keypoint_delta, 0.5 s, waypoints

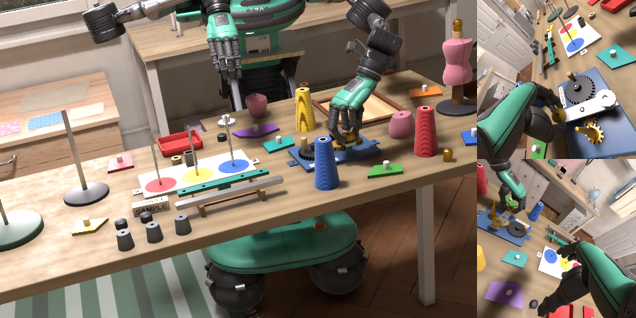R -78 466 1550, 0 100 -1, 11 -1 -99, 96, tips 15 -12 123, 21 106 124, 4 106 125, -13 107 122, -28 104 102. L 169 605 1364, -1 100 0, 89 1 46, 23, tips 15 -28 124, 24 -65 125, 6 -66 126, -10 -40 66, -21 -39 59. Camera 671, -6 42 91, 99 14 0

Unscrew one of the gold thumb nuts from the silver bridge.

L500501500469499507535500497t503472489i497517495m499517492r500500495l500500495
